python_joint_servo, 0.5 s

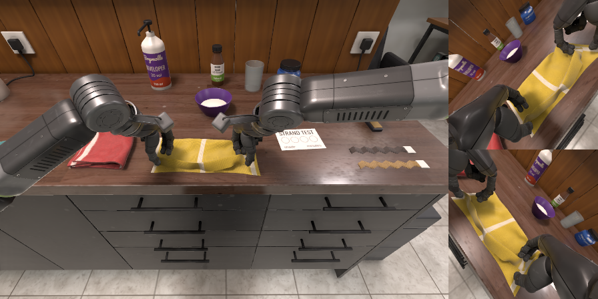R joints 118 29 -113 106 77 -56 64, 504 -52 941, -8 -3 -100, 94 33 -9, 28, tips 15 24 124, 24 67 125, 7 68 125, -10 40 66, -22 39 59. L joints 70 42 -53 112 57 -90 39, 504 160 943, -7 2 -100, -95 29 8, 27, tips 16 -25 124, 23 -67 126, 6 -68 125, -10 -40 66, -22 -39 59. Torso joints 242. Base. Head 0 39. Camera 122 0 1334, 72 0 -70, 0 -100 0
right.servo_j([2.055, 0.503, -1.979, 1.852, 1.337, -0.982, 1.124])
right.gripper.move(0.028)
right.move_thumb(0.015, 0.024, 0.124)
right.move_index(0.024, 0.067, 0.125)
right.move_middle(0.007, 0.068, 0.125)
right.move_ring(-0.010, 0.040, 0.066)
right.move_little(-0.022, 0.039, 0.059)
left.servo_j([1.230, 0.739, -0.924, 1.949, 1.000, -1.571, 0.687])
left.gripper.move(0.027)
left.move_thumb(0.016, -0.025, 0.124)
left.move_index(0.023, -0.067, 0.126)
left.move_middle(0.006, -0.068, 0.125)
left.move_ring(-0.010, -0.040, 0.066)
left.move_little(-0.022, -0.039, 0.059)
torso.move(0.242)
base.move(0.000, 0.000, 0.000)
head.move(-0.002, 0.681)

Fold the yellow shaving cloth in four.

right.servo_j([2.047, 0.499, -1.981, 1.846, 1.321, -0.979, 1.144])
right.gripper.move(0.014)
right.move_thumb(0.015, 0.029, 0.124)
right.move_index(0.024, 0.058, 0.125)
right.move_middle(0.007, 0.059, 0.125)
right.move_little(-0.021, 0.040, 0.059)
left.servo_j([1.215, 0.756, -0.920, 1.981, 0.979, -1.562, 0.713])
left.gripper.move(0.011)
left.move_thumb(0.015, -0.032, 0.124)
left.move_index(0.023, -0.057, 0.126)
left.move_middle(0.006, -0.058, 0.125)
left.move_little(-0.021, -0.039, 0.059)
